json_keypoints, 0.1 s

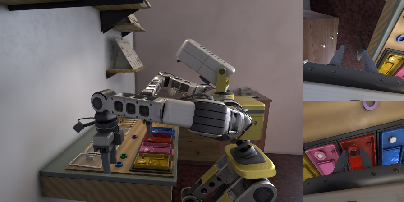R 387 -52 65, 0 0 -100, -8 -100 0, 32. L 473 369 138, -1 0 -100, -7 -100 0, 46. Base. Camera 296 911 479, 8 -97 -24, -100 -8 -2
{"right": {"points": [386.7, -51.5, 184.9, 389.2, -25.9, 64.8, 385.3, -77.6, 64.9]}, "left": {"points": [474.2, 368.8, 257.9, 470.9, 335.8, 137.9, 475.7, 401.5, 137.8]}, "base": [0.0, 0.0, 0.000]}

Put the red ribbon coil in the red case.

{"right": {"points": [385.5, -52.7, 174.9, 387.6, -27.4, 54.7, 383.6, -79.1, 55.0]}, "left": {"points": [474.3, 368.7, 257.7, 471.1, 335.8, 137.8, 475.9, 401.5, 137.6]}}
